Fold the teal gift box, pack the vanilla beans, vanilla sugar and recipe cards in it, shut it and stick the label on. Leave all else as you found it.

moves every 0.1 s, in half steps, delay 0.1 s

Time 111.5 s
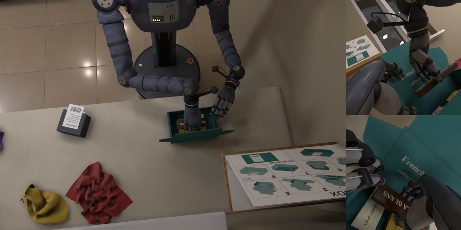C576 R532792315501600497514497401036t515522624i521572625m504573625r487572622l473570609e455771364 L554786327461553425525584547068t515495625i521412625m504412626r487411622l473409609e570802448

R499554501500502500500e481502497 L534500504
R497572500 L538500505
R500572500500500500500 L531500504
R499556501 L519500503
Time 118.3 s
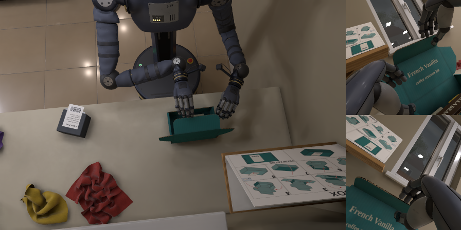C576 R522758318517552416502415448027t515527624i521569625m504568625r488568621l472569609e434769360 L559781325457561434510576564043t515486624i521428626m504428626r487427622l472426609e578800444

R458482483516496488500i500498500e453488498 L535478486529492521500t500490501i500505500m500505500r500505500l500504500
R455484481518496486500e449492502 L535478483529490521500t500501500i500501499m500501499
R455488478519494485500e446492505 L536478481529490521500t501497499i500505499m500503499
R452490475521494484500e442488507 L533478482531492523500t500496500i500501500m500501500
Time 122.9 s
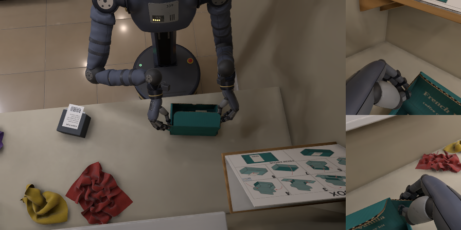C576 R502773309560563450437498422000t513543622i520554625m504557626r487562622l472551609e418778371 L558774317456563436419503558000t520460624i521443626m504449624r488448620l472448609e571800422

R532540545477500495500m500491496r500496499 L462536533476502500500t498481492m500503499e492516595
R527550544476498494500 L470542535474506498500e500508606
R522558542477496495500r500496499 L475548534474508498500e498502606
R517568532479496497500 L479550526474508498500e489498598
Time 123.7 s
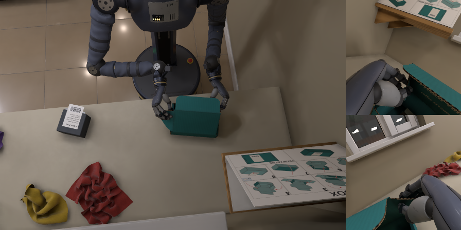C576 R504782323561532428434470431000t516546621i522556626m504563627r488569623l472551609e413787385 L553786330461535415418528549000t525454622i521431628m504448624r488448620l472448609e563801458

R506576500500496500500t501508496i498489496m500488496r500494498 L490546493493508499500e487500518
R503568500t500502499i499495498m500494498r499495499 L494538492e502500507
R498558490t501499500i500501500m500499499r499496500l500501500 L497522486e517500499
R495552487t501498500i500503500m499500499r499496500l500502500 L497514486503506500500i500524493l493500500e521498498
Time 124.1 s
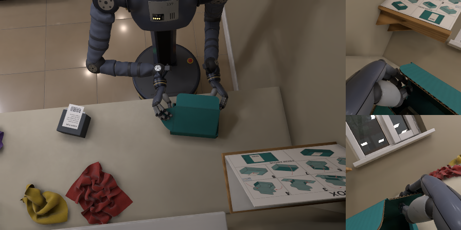C576 R504787324562526426435464433001t515546621i522556626m505567629r490577624l472551609e412788387 L554791331461529413418532548000t524455622i520433628m505450623r488448620l478448609e560801462

R493540493t501496501i500503500m499499499r499496499l500504500 Lt496484492l489500501e518498498
R493530502t500495501i500503500m499499499r499496499l500505500 Ll487499501
R492526503t500484502i500512499m499505498r497502498l500515500 Ll486499501
R493522502t499483502i500514498m499506497r496503498l500517500 Lt497485493i500521494l485498501
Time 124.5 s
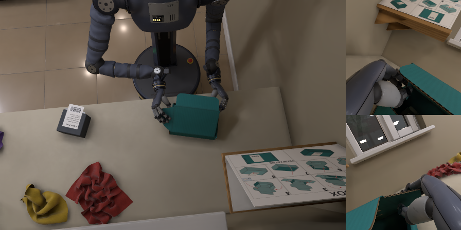C576 R503790323562528427436466432011t516541622i523562626m505572629r491581624l472556609e411788387 L554791330460530413419533549000t524455622i520435628m505450623r488448620l478448609e562801461

R493516502t500485502i498511499m499503496r496501498 L497512497
R495510506t500491501i499503500m499500497r497498498l500508500 Lt498485493l485498501
R496508513i499498501m500496500r498496499 Li499519494l484498501
R494510524r499495499
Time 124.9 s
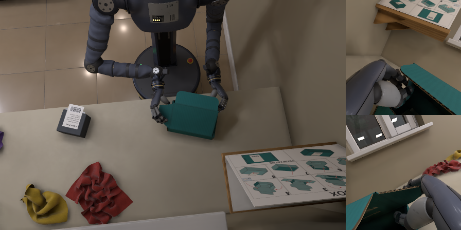C576 R501792324562530428435468431036t515524624i521574625m504575624r487584621l472573609e409788389 L553791330459530414419533549000t524455622i521436628m505450623r488448620l477447609e562801461

R493512534m500495501 Lt498485493l482498501
R493514543t500499500r500495500
R491514543t500494500i500505500m500499499r500501500l501505500e487504520
R472504528t500493500m499500498r500504500l501506500e468490514 Lt499487494m500502499l482500500
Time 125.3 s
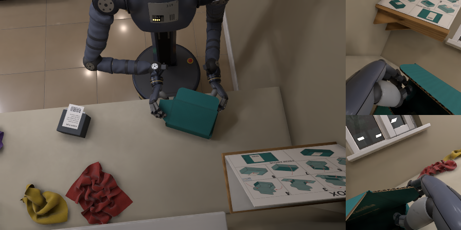C576 R499793332562530428435467431036t515523624i521572626m505576627r486580621l472574609e407789393 L553790330459530414420533550000t525453621i521438628m505449623r488448620l475445610e562801461

R446492505t500496500i500504500m499499498r501505501l500504500e447476511
R430476485t500496500i500504500m499503499r501505501l500504500e432462506
R430472476t500497500m500504500r501501501e434456502 Lt500487494i500515495
R457480482r501498500
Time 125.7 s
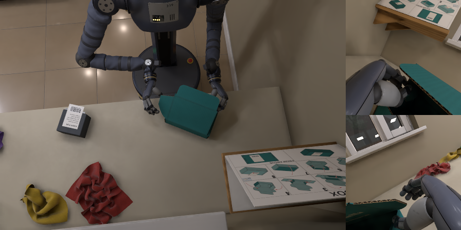C576 R488791333562530428436468431046t515516624i521578626m504577625r487586621l472580609e394782395 L553790330459530414420533550000t525453621i521438627m505449623r488448620l475444610e563801461

R484494491r501495500
Rr500495500
hold
hold
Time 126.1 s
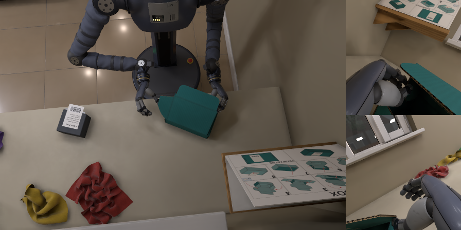C576 R484789332562530428436468431051t515513624i521579626m504579625r487580622l473581609e392781395 L553790330459530414420533550000t526452621i522437628m505449623r488448620l475444610e563801461

hold
R501502496t501502501
Lt500489494m500503498
R501502496
Rt500503500
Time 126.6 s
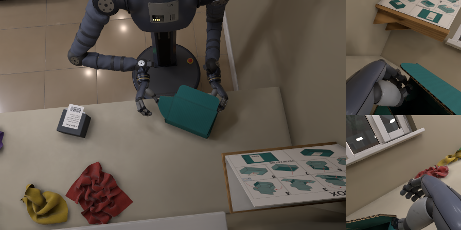C576 R484789331562530428436468431051t515513625i521579626m504579625r487580622l473581609e392781395 L553790330459530414420533550000t527452620i522438628m505449623r488448620l475445610e563801461

hold
Rt500502499
R488498508t500504499i500498499r500494500l500494500 Lt500488495i498517495m500503499l483501499
R464492527t500508499i500496499m500499500
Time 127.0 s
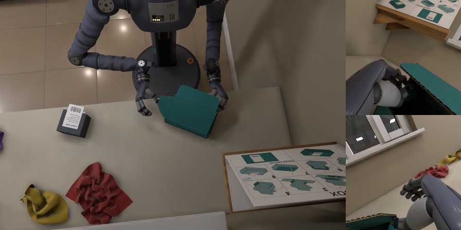C576 R483789332562530428436468431049t515515624i521579625m504579625r487579622l473580609e391780395 L553791330459530414420533550000t527452620i522438627m504450623r488448620l476445610e563801461

R468504544501492511500t501513498i500494499m500497500
R500534554503480532500t500498500i500501500m500499500r500503500l500504500
R529554554503472547500i500503501e486488501 Lm500503499l483503500
R540556551502468551500e495490490 L501516496
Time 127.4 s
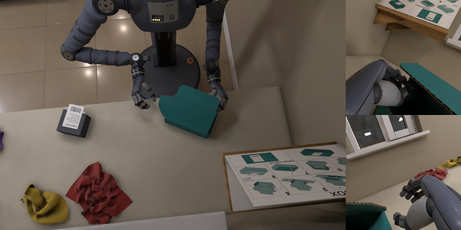C576 R482795343563544436452458423044t515519624i521577625m504577625r487577622l472580610e385777399 L553790330459530414420533550000t527452621i521438628m504450623r488448620l475444609e563801461

R540550545504468552500e499492486
R539546544504468552500
R541538541504466552500
R544534540504466552500
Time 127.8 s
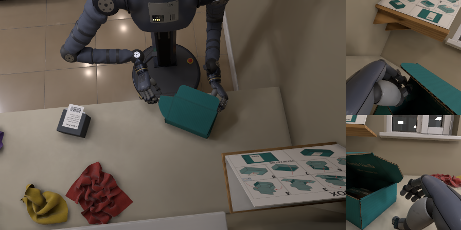C576 R490805354555568451490448415048t515516624i521578626m504578625r487578622l472581609e386776396 L553791330459530414420533550000t527452621i521439628m504451623r488448620l475445610e562801461

R551528542504468552500e536510460
R559522546504468552500e553516454
R576514550502468551500e580528448
R597508554504470549500e618542445
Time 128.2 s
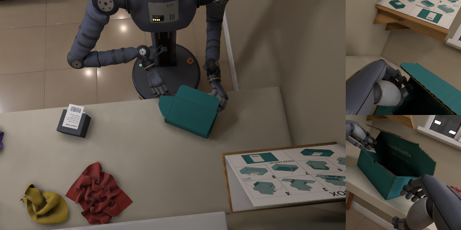C576 R502811365535586463530453417048t515516624i521578626m504578625r487579622l472581609e398780387 L553791330459530414420533550000t527452621i521439628m504451623r488448620l475445610e562801461

R611500539503476541500e639540448
R614490512503484527500e637526457 Lt499487494m501504498
R584488485502490513500
R533492470502496504500
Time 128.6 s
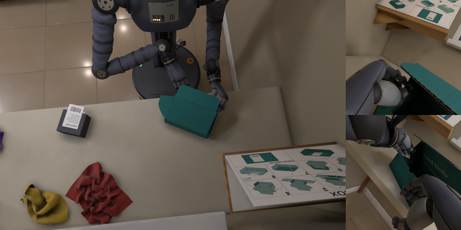C576 R523810369520593469550463422048t515516624i521578626m504578625r487579622l472581609e424786378 L553791330459530414420533550000t528452621i521439627m505451623r488448620l476445610e562801461

R493498466
R482502470
R483500471
R482500467
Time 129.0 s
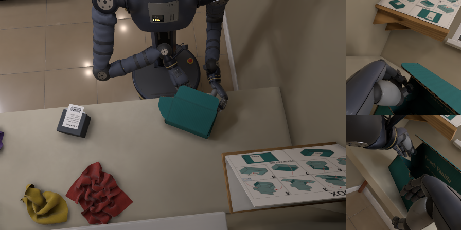C576 R521809363520593469550463422048t515516624i521578626m504578625r487579622l474580609e421783376 L553791330459530414420533550000t528453621i521440627m505450623r488448620l476445610e562801461

R481500461e471480487
R480502457l498501500e472478486
R483502457e474478487 Lt497487494i499514496m500504498
R485500457l498502499
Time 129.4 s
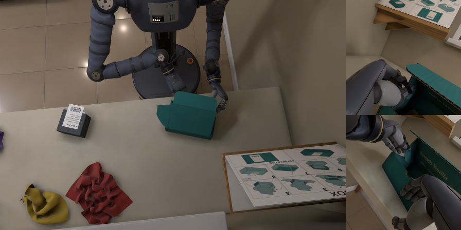C576 R517810355520593469550463422048t515515624i521578626m504578625r487579622l473579610e416779374 L553792330459531414420533550000t529454622i521440627m505450624r488448620l467442611e562801461

R488500457l498502499 Lt493485493i499515495m500507496l506508498
R490500458l498503499
R493500464
R496500469 Li499512496
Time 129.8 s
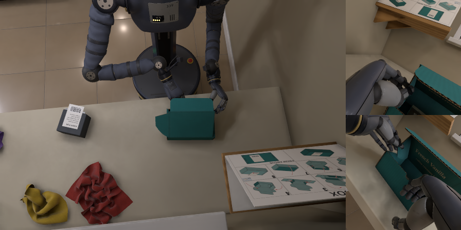C576 R515809346520593469550463422048t515515624i521578626m504578625r487578622l472581609e412776372 L553792330459531414420532550000t528457623i521442627m505449624r488448620l472450609e562801461

R499500477l499501500
R499500486
Rr500502500l500500501
Rl501499501
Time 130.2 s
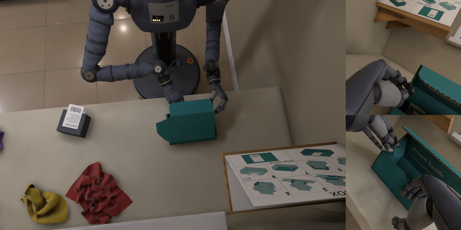C576 R515809343520593469550463422048t515515624i521578626m504578625r487577622l471582609e412775371 L553792329459531414419532550000t528457623i521442627m505449624r488448620l473450609e562801461

R500502500r500503500
Rl501499500
hold
Rr500503500 Lt496490496i500506498m500504498
Rr500504500 L500500500500500500500t500501500i500501500m500501500
Lt500501500i500499500m500498500r500498500l500498500
Lt500502500i500497500m500497500r500497500l500497500
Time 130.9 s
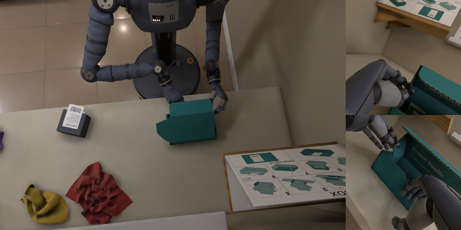C576 R515810343520593469550463422048t515515624i521578626m504578625r488578621l472580609e412775371 L553792329460531414419532549000t529459623i521441627m505449624r488448620l473450609e561801461

L501500501t499503500i500496499m500495500r500495500l500495500
L503498506t496509501i500490500m500491501r500491501l499488500
L510494512t492518501i500486498m500484501r500488501l499483501
Rr500501500 L521494519t490522501i500485498m499480501r500485501l499479501
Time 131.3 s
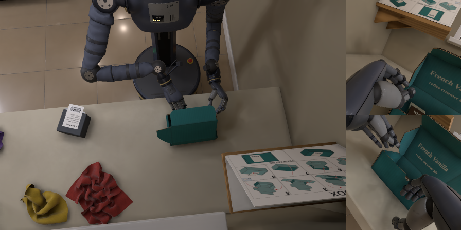C576 R515810343520593469550463422048t515515624i521578626m504578625r488580621l472580609e412775371 L554792330459531414419532550012t527465624i521433627m505442624r488440621l472441609e563800463

L531492520t491516501m499484501
Rr500500501 L539490517t494509500i500496500m499490500r500489500l501488499
L533492511r500493500
Rr500499500 L517496505r500495500
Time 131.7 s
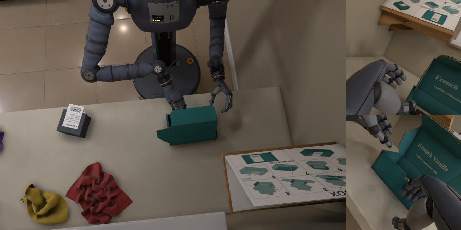C576 R515810343520593469550463422048t515515624i521578626m504578625r488580622l472580609e412775371 L561790334459531414420532550046t516484624i521421625m504423625r488425621l472421609e569798466

Ll500499500
Rr500499499 Lt499500500
Rr500499500
R490490502503502494500t500508501i500491500m500492501r500492500l500492500e486494501 L499500499501500499500t499495500i500505500m500504500r500505500l500506500
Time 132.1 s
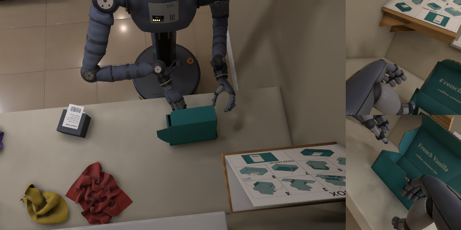C576 R515810343520593469550463422048t515515624i521578626m504578625r488579621l472580609e412775371 L562790334459531414420532550048t515484624i521422626m504422625r488422621l473419609e570798466

R473472505508508483500t500502500i500498500m500500501r500494500l500494500e462490512 L498500493504502493500
R452454499514512470500t501510499i500495499m500498500r500494500l500495500e433484526 L495500487506506487500t500495500i500505500m500504500r500505500l500505500e551492479
R434442486518516460500t500505500i500494500m500494500r500495500l500496500e410472537 L494500483512508481500t500496500i500504500m500504500r500504500l500503500
R422436464521520454500t500504500i500495500m500494500r500495500l500495500e400458541 L492500479515508478500t500499500i500502500m500500501
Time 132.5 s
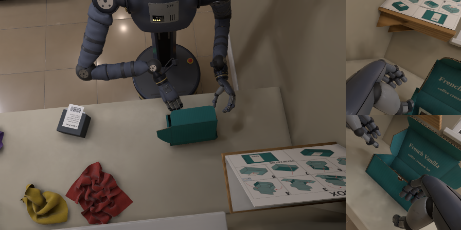C576 R508803343533591474538462416037t515522624i521573625m504575625r488572622l473574609e399771376 L561790333459537416423536553038t515479624i521427626m504426625r488427621l473425609e579796462

R417436440521520454500t500503500i500496500m500495500r500496500e401446543 L493500478513508477500t501492499i500505499m500502500
R416442423519518455500t500504499i500497499e415440539 L493502478513508477500t500498500i500503500m500501500
R421446414518516460500t501512497i499493498m500497498l500499500 L492502479513510477500t501490498i500506499m500504499
R431446407517514464500t500501500i500499500m500499500r500499500 L492500479513510477500t499502500i500498500m500502500
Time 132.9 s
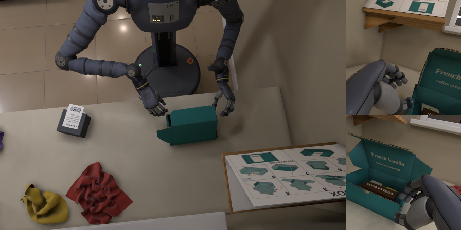C576 R492789330558579480514467407026t515527624i521567625m504569625r488568622l473570609e381759384 L560791328462551423433542561030t515475624i521432625m504428625r488429621l473427609e592793453

R439442401515514465500t500507499i500497500m500497500 L492500476514508475500
R460440401514514467500t499495502i500502501m500499501 L492500473516508474500
R492436408513514471500t500503500i500498500m500499500 L492500473516510474500
R510448433509510478500t500495501i500502501e521490465 L493508480515512478500
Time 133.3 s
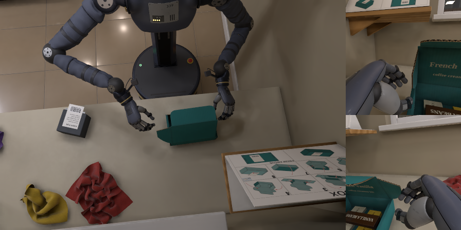C576 R482776309575564482497477403020t515531624i521565625m504566625r488567622l473569609e379752381 L558792323468566432446546570031t515476624i521430625m504430625r488429621l473427609e601788440

R509474470e509490481 L497520489508514485500
L497524497504518487500
L494518500501526484500t500502501
R500502500 L491516495502532483500
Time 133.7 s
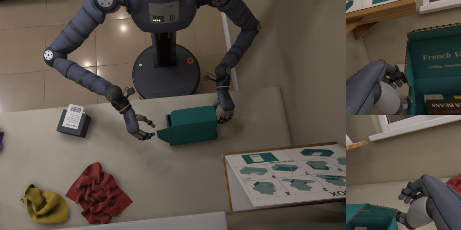C576 R484770303578559482493480402024t515528624i521566626m504566625r488567622l473569609e380751379 L557795322469573439460548578026t517471623i521429625m504430625r488429621l473427609e608782437

L492512490503532481500t497509502
L495512493504524487500t496511502i500501500
L497510497503512494500t495513502
L499512499t494515502
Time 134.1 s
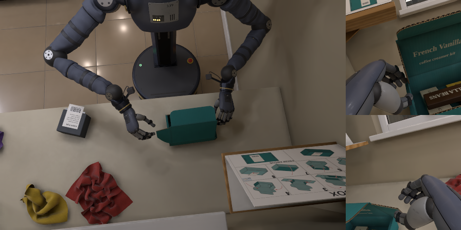C576 R484771303578560482492480402024t515527624i521566626m504566625r488567622l473569609e380751379 L556795321466577446482550584024t518469623i521429625m504430625r488429621l473427609e615774433

L499512499t493516503
Lt493517503
Lt493519503i501500501
R503502497t500502500i500496500m500498500r500498500l500497500 Lt493520502
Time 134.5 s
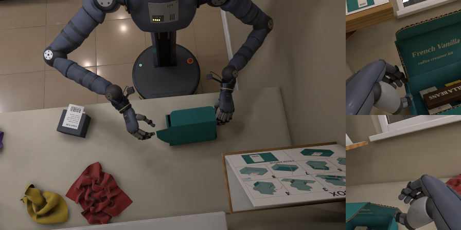C576 R484771303578560481492480402024t515527624i521566626m504566625r488567622l473569609e380751379 L556795321466577447482551584025t517470623i521430625m504430625r488429621l473427609e616774432

R515512492t500505500i500495500m500495500r500495500l500495500 L497516500501506499500t492521501
R532524486i500493499l500495500 L499516499501512499500t492522501
R540528485t500504500i500493499m500495500r500495500l500495500 L499516499t492523501
R535524489t500504500i500494500m500495500r500495500l500494500 L500516500501504501500t492524501
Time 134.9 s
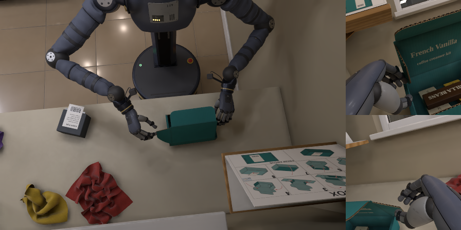C576 R488774302578560482493480402014t515532624i521560625m504562625r488562622l473564609e385755376 L556794321464578448487551585026t516471623i521430626m504430625r488429621l473427609e618771432

R521516495m500495500r500495500l500495500 L499518501t492525501i500499499
Rt499504500i500496500m500495500r500495500l500494500 Lt491526501
R501500499t499504500i500494500m500495500r500495500l500494500 Lt491526501
Rt500504500m500495500r500495500l500494500 Lt491527501
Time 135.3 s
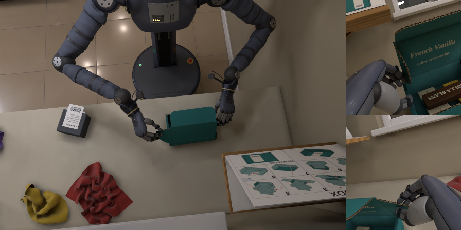C576 R491776301578560481492480402005t515536624i521554626m504556625r488556622l473557610e387757375 L556794320463577448488551585027t516472624i521430625m504430625r488429621l473427609e618771432

Rt500501499i500498499m500499499r500499500l500495500 Lt491528500
Rt501510496i499495497m500498498r500498499l500496500 Lt491529500
R501502501501510499500t502519493i499492496m501497498r500497499
R503504506501522496500t503523491i499492495m501495498r500497499 Lt491530500i500499501
